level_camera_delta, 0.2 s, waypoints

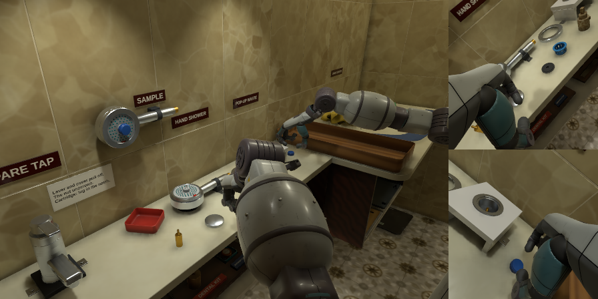R 290 512 1213, 0 100 0, -84 0 54, 23, tips 24 28 134, 25 89 135, 9 55 92. L 31 484 665, 0 100 -1, 48 -1 -88, 16, tips 24 -33 134, 25 -84 135, 9 -55 93. Camera 1348, -1 39 92, 100 2 0

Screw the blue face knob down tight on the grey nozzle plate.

R499523501500499500499t500500500i500500500m500500500 L500500500500500500501i500500500m500500500
